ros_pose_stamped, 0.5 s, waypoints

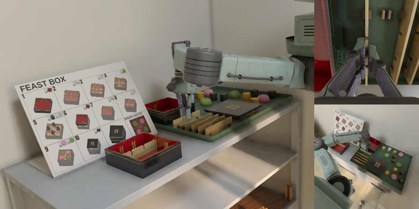R 647 98 42, 0 0 -100, -100 0 0, 3. Base. Camera -222 1027 458, 71 -64 -28, -69 -72 -10
pose: {position: {x: 0.6467, y: 0.0983, z: 0.0416}, orientation: {x: 0.709, y: -0.705, z: 0.002, w: 0.001}}
gripper: {position: 0.0030}
base: {forward: 0.0000, left: 0.0000, turn_left: 0.000}

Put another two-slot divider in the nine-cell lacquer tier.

pose: {position: {x: 0.6338, y: 0.1316, z: 0.0937}, orientation: {x: 0.709, y: -0.705, z: -0.002, w: -0.005}}
gripper: {position: 0.0000}
